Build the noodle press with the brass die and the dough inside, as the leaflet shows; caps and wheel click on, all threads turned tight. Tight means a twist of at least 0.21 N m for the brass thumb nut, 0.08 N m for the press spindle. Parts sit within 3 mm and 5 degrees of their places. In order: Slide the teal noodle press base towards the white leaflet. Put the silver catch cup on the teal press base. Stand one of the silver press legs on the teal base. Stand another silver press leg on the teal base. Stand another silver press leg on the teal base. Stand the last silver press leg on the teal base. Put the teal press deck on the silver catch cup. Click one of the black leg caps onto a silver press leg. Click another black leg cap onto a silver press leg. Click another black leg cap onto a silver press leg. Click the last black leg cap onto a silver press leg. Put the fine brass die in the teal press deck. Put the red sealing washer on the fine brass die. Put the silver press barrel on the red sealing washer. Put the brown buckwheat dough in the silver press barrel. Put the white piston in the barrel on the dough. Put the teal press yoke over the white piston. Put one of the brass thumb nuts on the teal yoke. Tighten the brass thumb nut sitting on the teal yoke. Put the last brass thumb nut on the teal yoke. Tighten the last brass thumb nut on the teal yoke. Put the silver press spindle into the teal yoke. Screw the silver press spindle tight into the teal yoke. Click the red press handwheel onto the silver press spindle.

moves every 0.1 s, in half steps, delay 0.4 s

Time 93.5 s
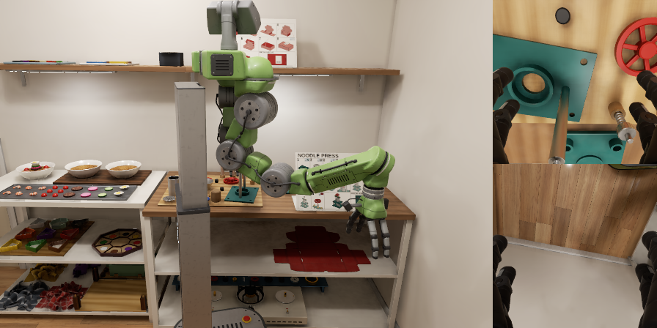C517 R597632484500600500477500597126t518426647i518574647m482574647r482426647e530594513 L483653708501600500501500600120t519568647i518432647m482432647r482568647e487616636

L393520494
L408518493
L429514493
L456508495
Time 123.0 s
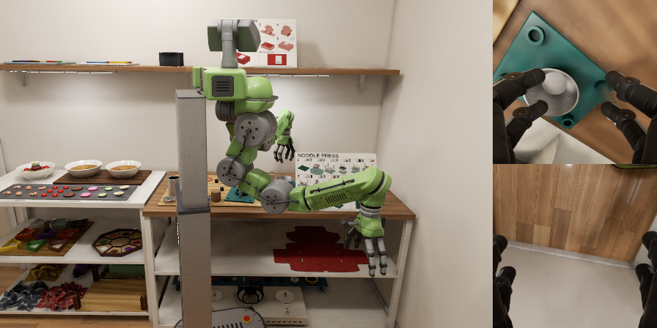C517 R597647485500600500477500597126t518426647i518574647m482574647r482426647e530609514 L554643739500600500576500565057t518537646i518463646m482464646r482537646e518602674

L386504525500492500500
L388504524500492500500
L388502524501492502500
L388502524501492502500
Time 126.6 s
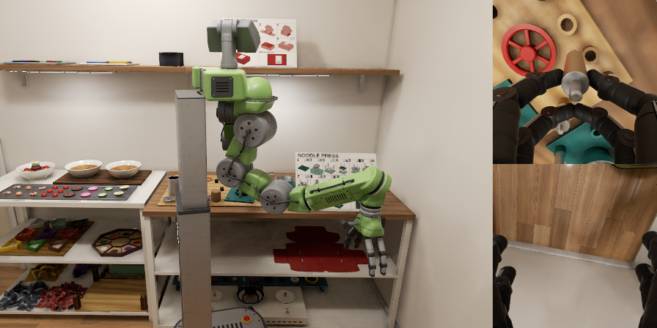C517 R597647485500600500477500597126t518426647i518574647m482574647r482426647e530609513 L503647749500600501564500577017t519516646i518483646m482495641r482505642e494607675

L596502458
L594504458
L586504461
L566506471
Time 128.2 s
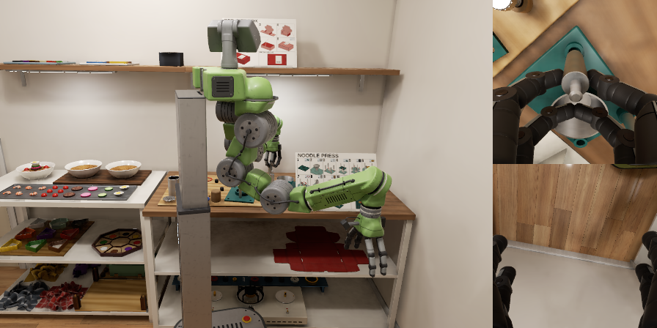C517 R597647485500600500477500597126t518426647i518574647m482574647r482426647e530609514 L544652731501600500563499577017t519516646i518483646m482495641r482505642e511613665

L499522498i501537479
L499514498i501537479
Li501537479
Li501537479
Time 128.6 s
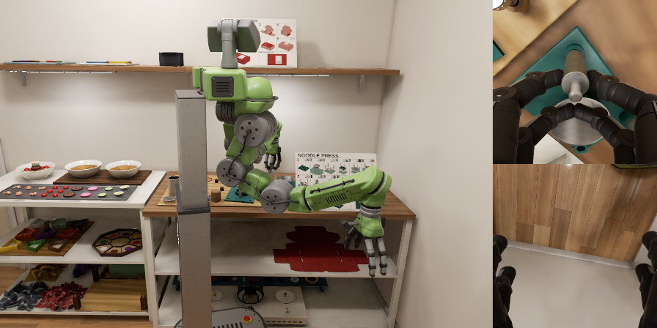C517 R597647485500600500477500597126t518426647i518574647m482574647r482426647e530609514 L543656731501600500563499577017t518516645i518483646m482495641r482505642e510615664

Li501537479
Lt501480491i501529486m500519490r500481490
Lt500493497i500511496m500507497r500493497
Lt500501500i500499500m500499500r500501500
hold
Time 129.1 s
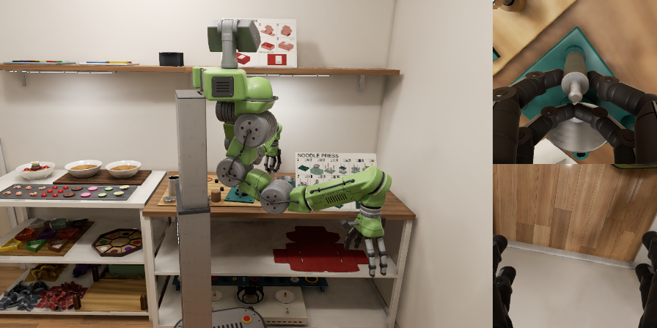C517 R597647485500600500477500597126t518426647i518574647m482574647r482426647e530609514 L543658731501600500563499577017t518516645i518483646m482495641r482505642e510616664

Lt500501500i500499500m500499500r500501500
Lt500502500i500498500m500498500r500502500
Lt500506500i500495500m500492501r500508501
Lt500514500i500488500m500482503r500518503
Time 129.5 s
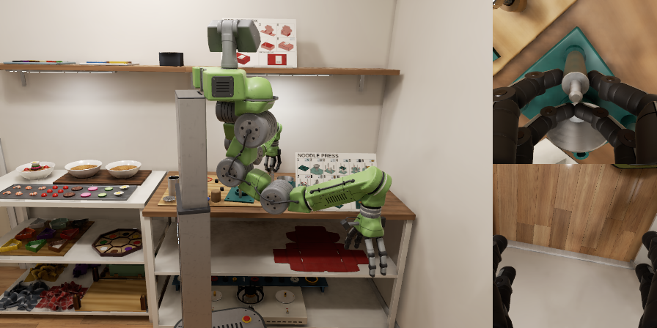C517 R597647485500600500477500597126t518426647i518574647m482574647r482426647e530609514 L544658731501600501563499577021t518519646i518481646m482493642r482507642e510616664

Lt500517500i500484500m500476503r500524503
Lm500478503r500522503
Lt501506500i500492500
Lt501501501m500492501r500508501
hold
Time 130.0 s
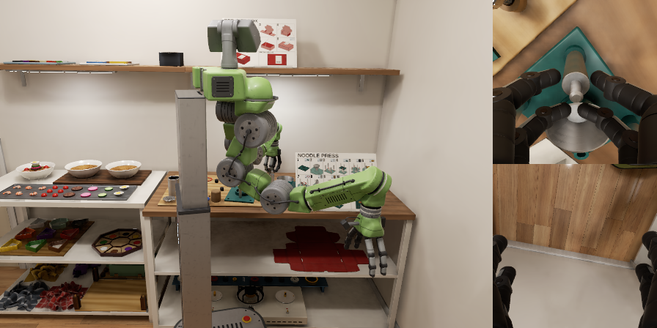C517 R597647485500600500477500597126t518426647i518574647m482574647r482426647e530609514 L543658731501600500563499577038t518528646i518474646m482482644r482518644e510616664

hold
L499496498
L499482498
L497464499
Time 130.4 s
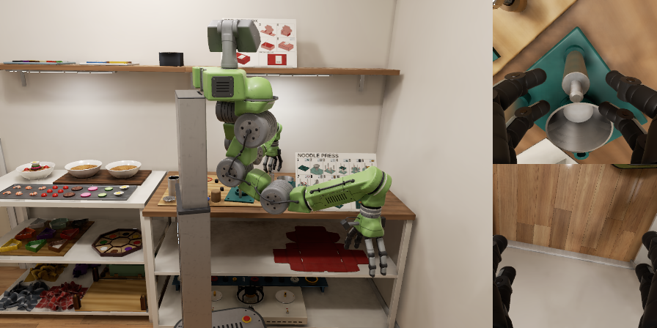C517 R597647485500600500477500597126t518426647i518574647m482574647r482426647e530609514 L543658731501600500563499577057t519537647i518464646m482464646r482536647e510616664

L497442499
L497430499
L499438498
L499454498
L499474498
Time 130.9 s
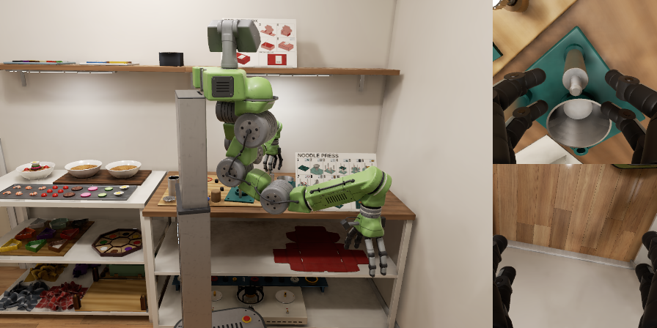C517 R597647485500600500477500597126t518426647i518574647m482574647r482426647e530609514 L543654731501600501563499577057t519537647i518464646m482464646r482536647e511613665

hold
hold
B499500499
B491497493
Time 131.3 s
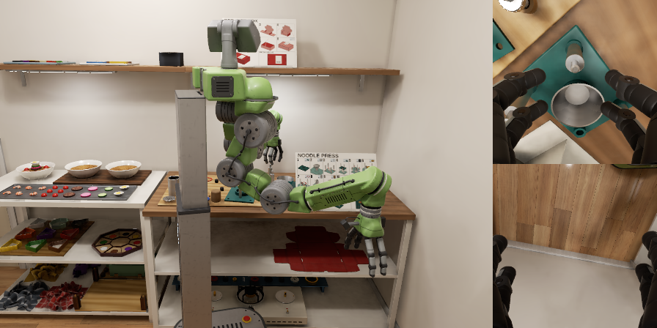C517 R597647484500600500477500597126t518426647i518574647m482574647r482426647e530609514 L544642731501600501563498577057t519537647i518464646m482464646r482536647e511607666

B477492483
B462487472
B455485466
B457485467
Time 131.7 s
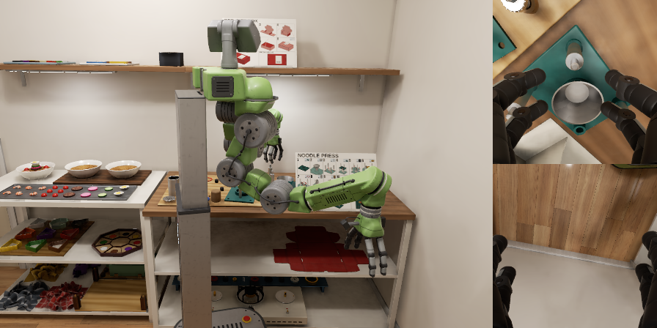C517 R597647484500600500477500597126t518426647i518574647m482574647r482426647e529609513 L544642731501600500564499577057t519537647i518464646m482464646r482536647e511607665

B468488476
B483494487
hold
hold
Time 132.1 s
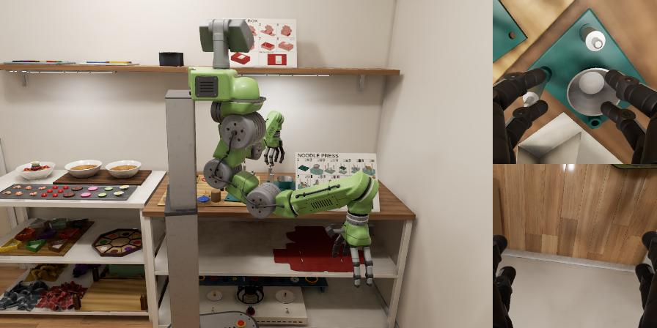C517 R575647466500600500485500599126t518426647i518574647m482574647r482426647e508609499 L543642716501600500570499572057t519537647i518464646m482464646r482536647e504607653

hold
hold
hold
hold
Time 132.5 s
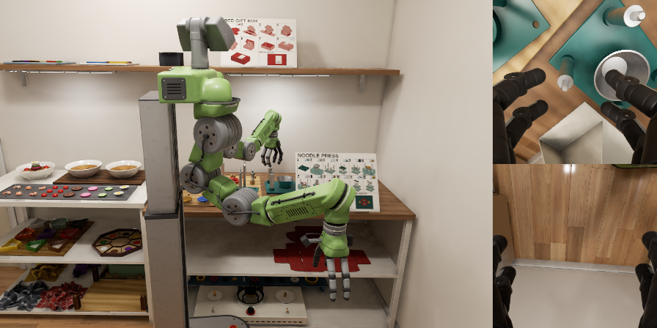C517 R566647459500600500488500599126t518426647i518574647m482574647r482426647e504609496 L542641710502600501572498569057t519537647i518464646m482464646r482536647e503607650

hold
hold
hold
hold
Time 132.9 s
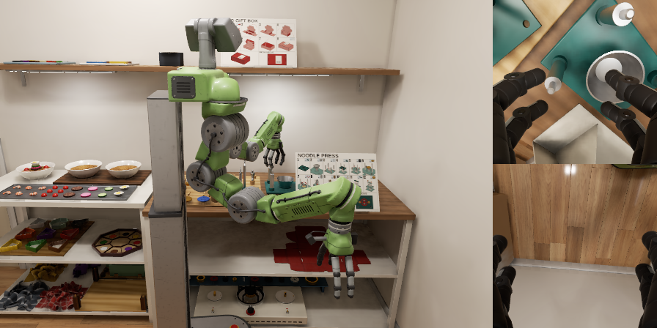C517 R566647460500600500488500599126t518426647i518574647m482574647r482426647e503609496 L543642711501600500572499569057t519537647i518464646m482464646r482536647e503607650

L492480501
L481464506
L465468515
L450486526500498500500
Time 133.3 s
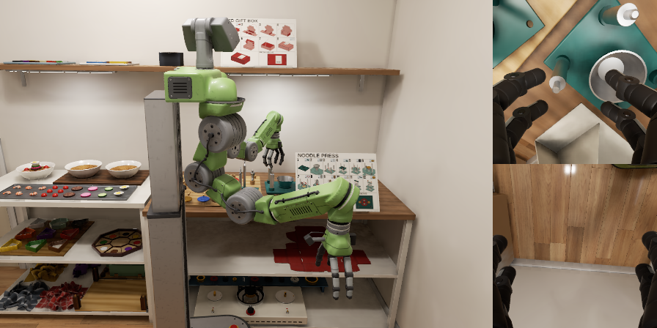C517 R567647460500600500488500599126t518426647i518574647m482574647r482426647e504609496 L543642711501600500572499569057t519537647i518464646m482464646r482536647e503607650

L430502540
L414508552501498502500
L405512558
L403512558500498500500
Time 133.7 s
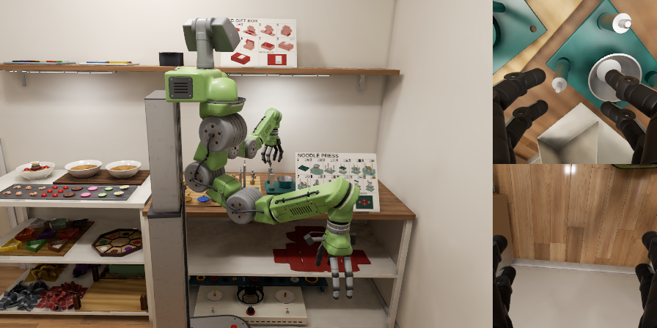C517 R566647460500600500488500599126t518426647i518574647m482574647r482426647e503609496 L539637713501600500572499569057t519537647i518464646m482464646r482536647e502603651

L404512556500498500500
L404512554501498502500
L404512554501498502500
L404510556501496502500
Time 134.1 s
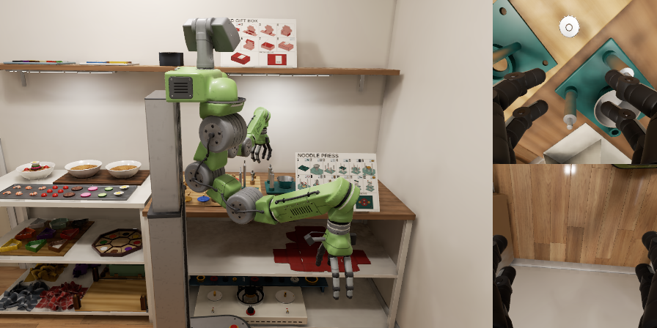C517 R567647460500600500488500599126t518426647i518574647m482574647r482426647e503609496 L523639723501600500571499570057t519537647i518464646m482464646r482536647e495603656

L404510556
L404512556503498501500
L404512556503498501500
L408510554
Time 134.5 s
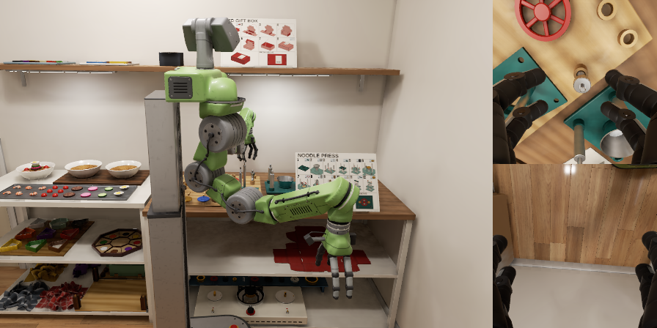C517 R566647460500600500488500599126t518426647i518574647m482574647r482426647e503609496 L503642735501600499570500571057t519537647i518464646m482464646r482536647e487602664

L423506543503498501500
L444504532
L470502516
L489498505
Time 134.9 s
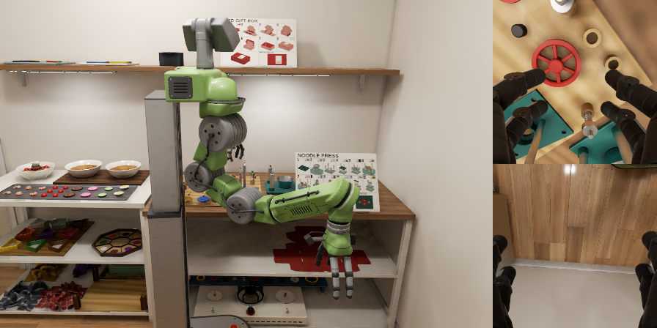C517 R566647460500600500488500599126t518426647i518574647m482574647r482426647e504609496 L481645749500600499569501573057t519537647i518464646m482464646r482536647e476595675

hold
hold
hold
hold
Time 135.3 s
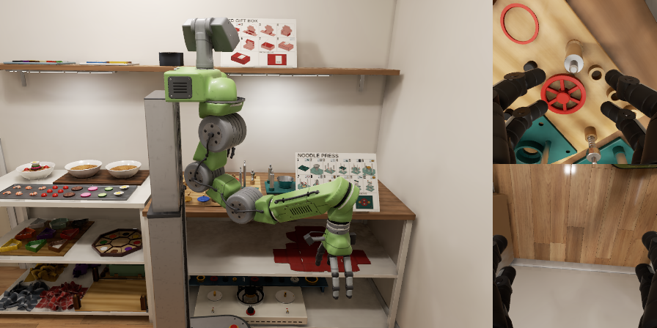C517 R566647460500600500488500599126t518426647i518574647m482574647r482426647e504609496 L471646755500600500568500573057t519537647i518464646m482464646r482536647e473592678

L498524496t500494500i500505500m500506500r500494500
L498550495t500488500i500511500m500511500r500489500
L498562495t500487500i500512500m500512500r500488500
L499554498t500487500i500512500m500512500r500488500
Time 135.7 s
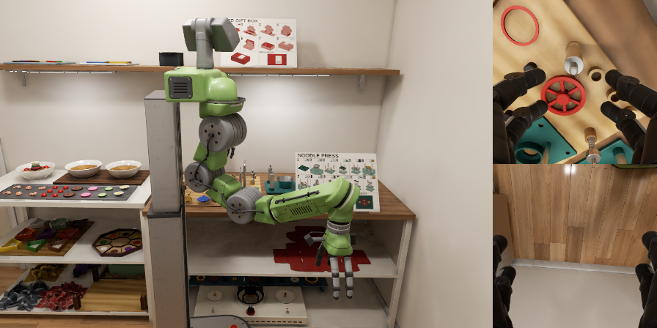C517 R566647460500600500488500599126t518426647i518574647m482574647r482426647e504609496 L471646755500600500568500573057t519537647i518464646m482464646r482536647e473592678

L499532498t500487500i500512500m500512500r500488500
Lt500489500i500512500m500512500r500488500
Lt500494500i500510500m500507500r500494500
L498498496t500500499i500499500m500505500r500494500
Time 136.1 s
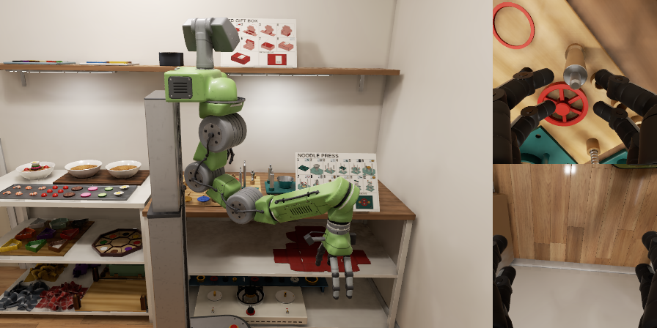C517 R566647460500600500488500599126t518426647i518574647m482574647r482426647e504609496 L471656754500600500568500573035t519525647i518473646m482473647r482527647e472594677

Lt500491496i500509496m500507497r500493497
L499498498t500481491i500523489m500520490r500479490
L499482498t500473487i500536481m500530482r500469482
L499464498t500471484i500541477m500529481r500470481
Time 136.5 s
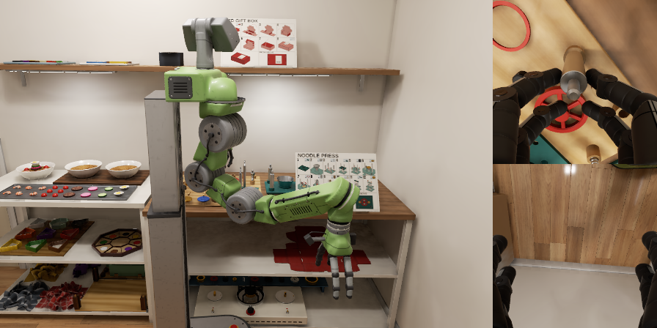C517 R566647460500600500488500599126t518426647i518574647m482574647r482426647e504609496 L471659754500600500568500573020t519517648i518481648m482485647r482515647e473595677

L500448496499498498500m500526484r500474483
L506442493499496498500t500472485
L523450488500492500500i500540477
L546462480500486500500
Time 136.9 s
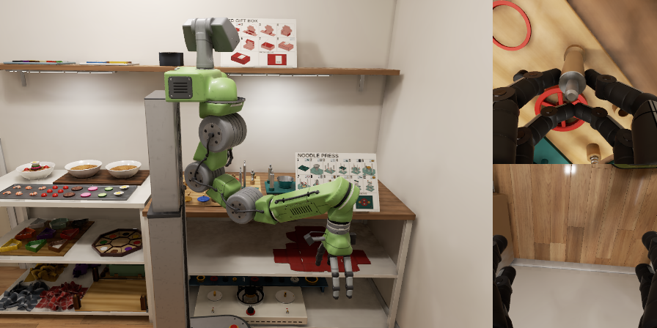C517 R566647460500600500488500599126t518426647i518574647m482574647r482426647e504609496 L471656755500600500568500573017t519514646i518481647m482495642r482505642e473595677

L574468469500476500500
L594468460500468500500
L603468456500466500500t499473486i500539478m500525485r500475484
L605466455498464501500
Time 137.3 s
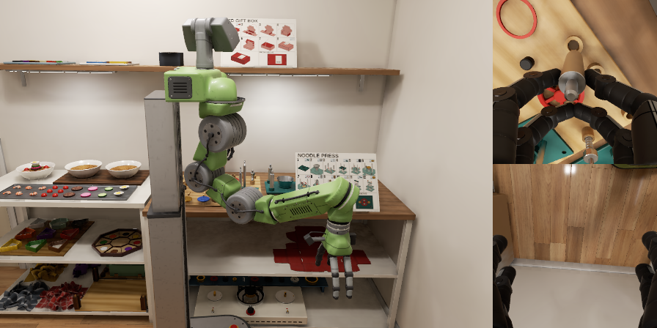C517 R566647460500600500488500599126t518426647i518574647m482574647r482426647e504609496 L476647752500600500564500577017t519514646i518481647m482495642r482504642e475595676

L605466455497464499500
L603468456499464498500
L603472456499464498500
L605472455499466498500t501474487m500524485r500476485
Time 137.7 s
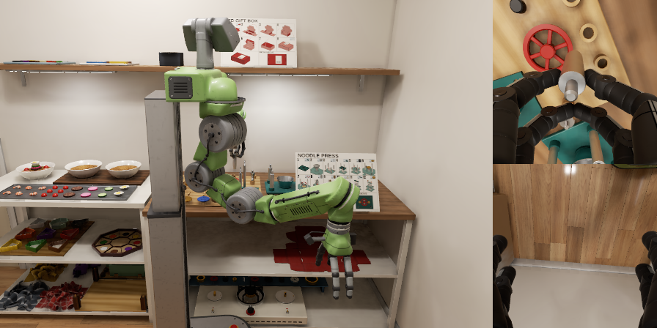C517 R567647460500600500488500599126t518426647i518574647m482574647r482426647e504609496 L497640744499600501543500590017t518514646i518481647m482495642r482504642e485598670

L605480455498466501500
L605488455498464501500
L603494456499464498500
L600500455499466498500t499474487i500538480m500523486r500477486
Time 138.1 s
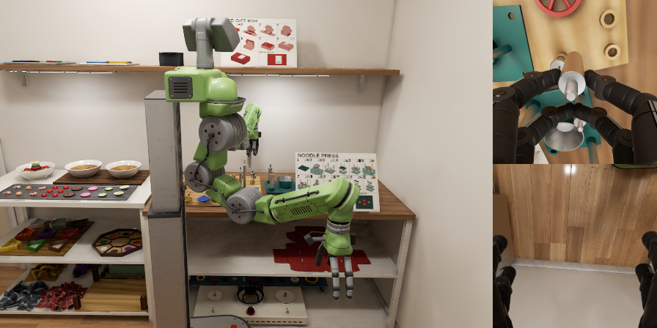C517 R566647460500600500488500599126t518426647i518574647m482574647r482426647e504609496 L516635737500600501522499598017t518514646i518481647m482495642r482504642e492598667

L599508456500466500500
L600518455500466500500
L603522456501466497500t500475487i500537480r500478486
L603522456501464497500m500522487
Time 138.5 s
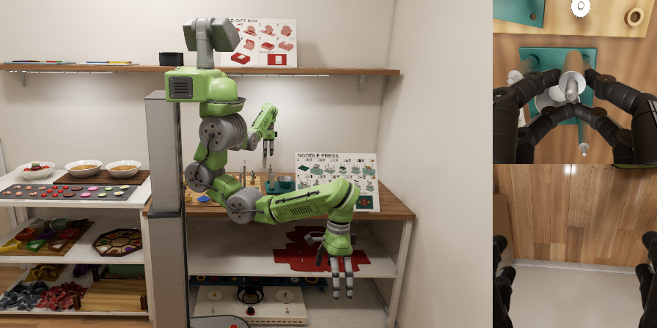C517 R567647460500600500488500599126t518426647i518574647m482574647r482426647e503609496 L538633728500600500496500600017t519514646i518481647m482495642r482505642e503598664

L601520457500464500500t500476488i500536481r500478487
L599522456500466500500
L586528462501470497500
L571536468501474497500
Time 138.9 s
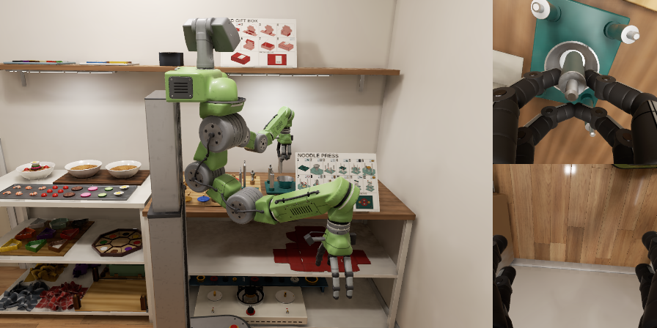C517 R567647460500600500488500599126t518426647i518574647m482574647r482426647e503609496 L563638718500600500469500595017t518514646i518481647m482495642r482505642e517599660

L553542476501480497500
L540540482501486497500
L519524489
L505506496
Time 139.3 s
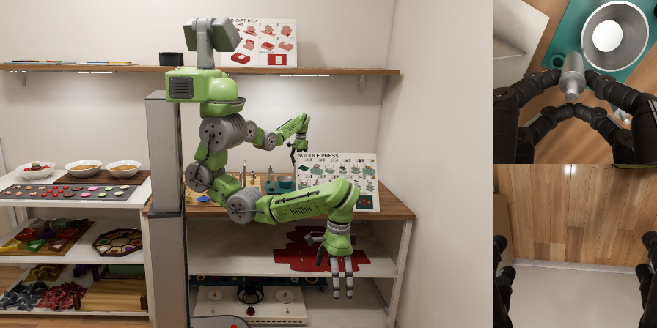C517 R567647460500600500488500599126t518426647i518574647m482574647r482426647e503609496 L581645710499600500449500586017t518514647i518481647m482495642r482505643e527594657

hold
hold
hold
hold
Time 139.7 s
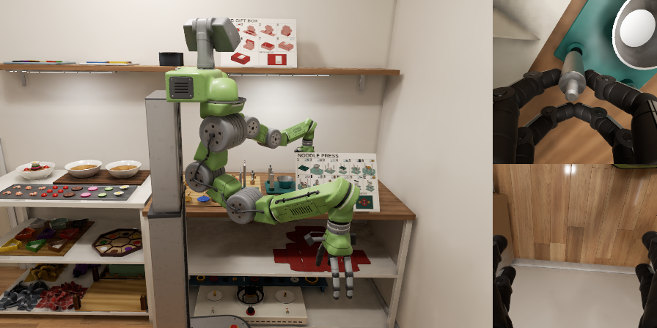C517 R567647460500600500488500599126t518426647i518574647m482574647r482426647e503609496 L587651708500600500443500582017t518514647i518481647m482495642r482505643e530592656

hold
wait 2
L494498501498500501500
L492502501
L492506501
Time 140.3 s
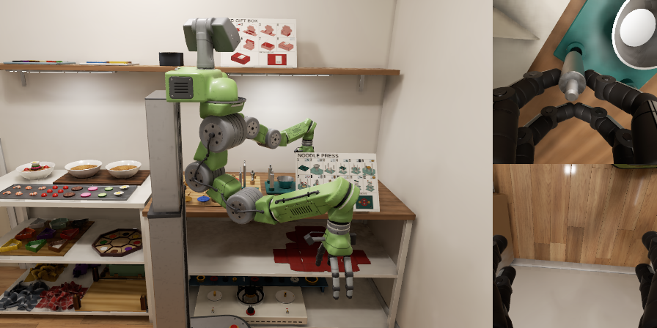C517 R567647460500600500488500599126t518426647i518574647m482574647r482426647e503609496 L587651708500600500443500582017t518514647i518481647m482495642r482505643e530592656

L495512498
L497516497t501476488i499536481m500521487r500479487
L498518496i499536481
L498520496i499536480
L497522497t500476488i499537480
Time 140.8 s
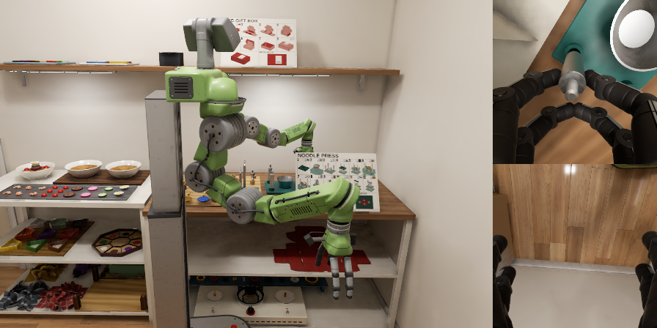C517 R567647460500600500488500599126t518426647i518574647m482574647r482426647e503609496 L586652708500600499443501582017t518514647i518481647m482495642r482505643e529591656

L497514499i499537480m500522487
Li499537480r500478487
Li499537480
Li499537480
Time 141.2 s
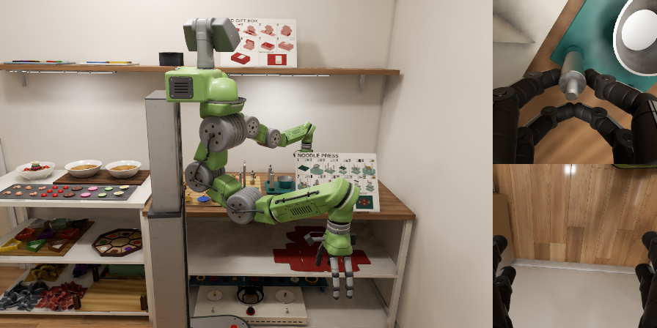C517 R567647460500600500488500599126t518426647i518574647m482574647r482426647e503609496 L586657708499600499443501582017t519514647i518481647m482495642r482505643e530592656

Lt500482492i499529487m500517491r500483491
Lt500494498i500510497m500506498r500494498
Lt500501500i500499500m500499500r500501500
Lt500501500i500499500m500499500
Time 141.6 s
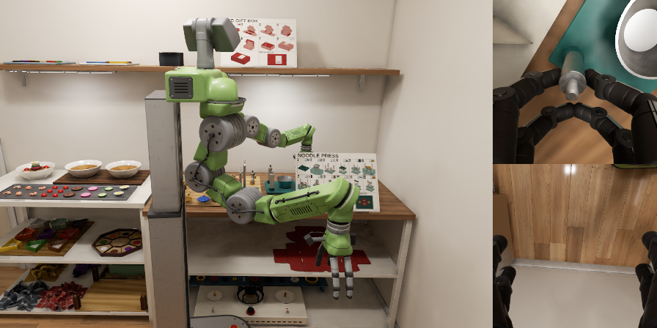C517 R567647460500600500488500599126t518426647i518574647m482574647r482426647e503609496 L586658708500600499443501582019t519515647i518480647m482494643r482506644e530591656

Lt500502500i500499500m500499500r500501500
Lt500502500i500499500m500498500r500502500
Lt500506500i500495500m500493501r500508501
Lt500511499i500488499m500484502r500516502
Lt500515500i500485500m500478503r500522503
Lt500517500i500483500m500476502r500524502
Lt500517500i500482500m500477501r500524501
Lt499518500i500482500m500478501r500522501
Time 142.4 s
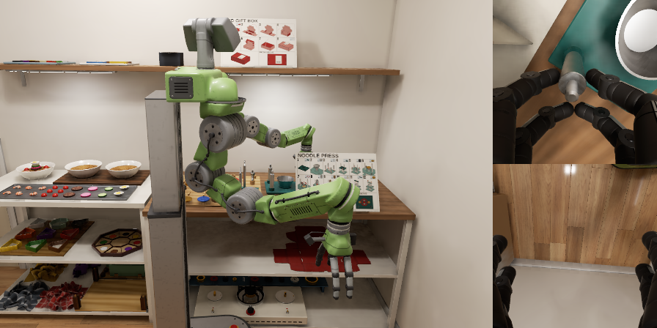C517 R567647460500600500488500599126t518426647i518574647m482574647r482426647e503609496 L586659708500600499443501582025t519519647i518477647m482491643r482509644e530591656

Lt499518499i500481499m500479500r500521500
Lt500518500i500482500m500480500r500520500
Li500489500
Li500496500
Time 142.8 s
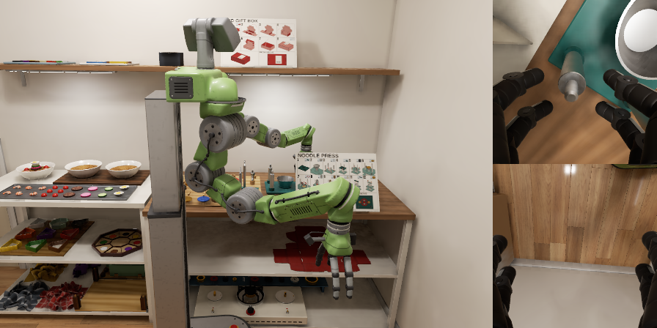C517 R567647460500600500488500599126t518426647i518574647m482574647r482426647e503609496 L586659708500600499443500582067t519540647i518456647m482462646r482538647e530591656

Li500501500
hold
hold
hold
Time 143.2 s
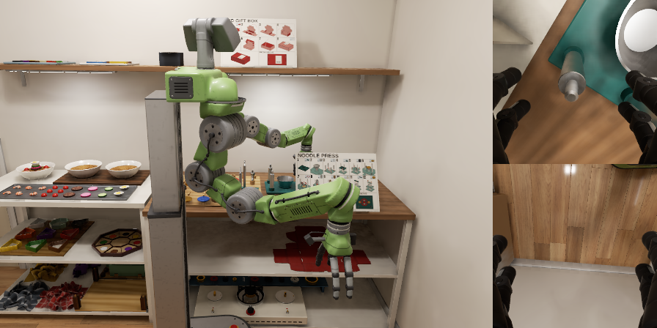C517 R567647460500600500488500599126t518426647i518574647m482574647r482426647e503609496 L586659708500600499443500582105t519559647i518438647m482442647r482558647e530591656

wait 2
L498494496
L497470497
L497442497
L497414499
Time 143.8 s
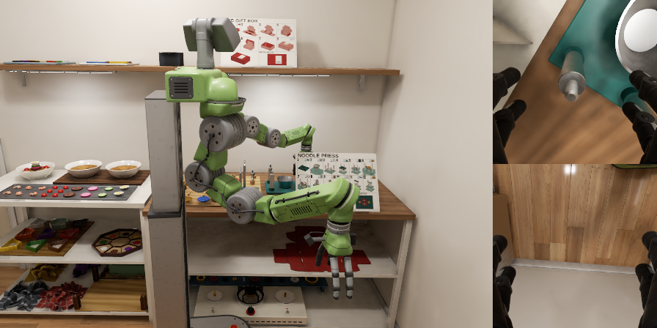C517 R567647460500600500488500599126t518426647i518574647m482574647r482426647e503609496 L586658708500600499443500582106t519561647i518439647m482440647r482561647e530591656

L497396497498500501500
L498384496
L498382496
L497386497
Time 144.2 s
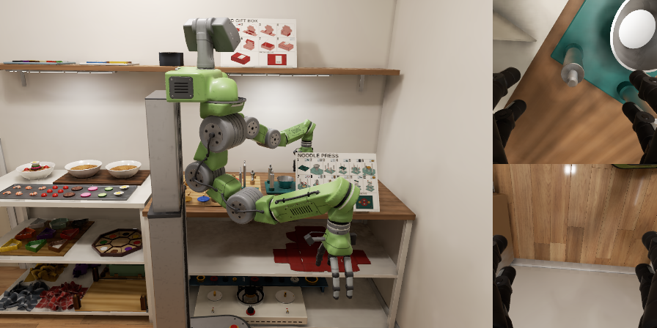C517 R567647460500600500488500599126t518426647i518574647m482574647r482426647e503609496 L586648708500600499443500582106t519561647i518439647m482440647r482561647e529592656

L496390500
L492408501
L482432504500498500500
L464464512500496500500
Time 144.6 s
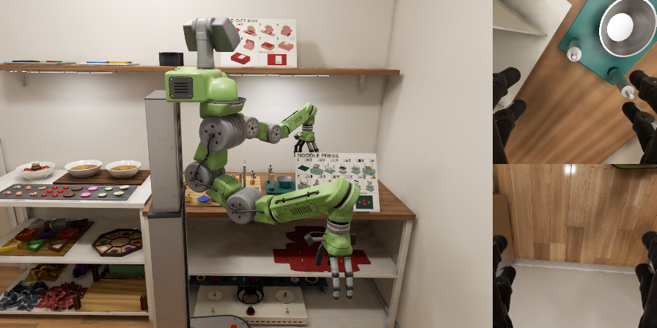C517 R567647460500600500488500599126t518426647i518574647m482574647r482426647e503609496 L586625708500600499443501582106t519561647i518439647m482440647r482561647e532583658

L445490518
L422512526498494501500
L403524528500492500500
L393528526501492502500
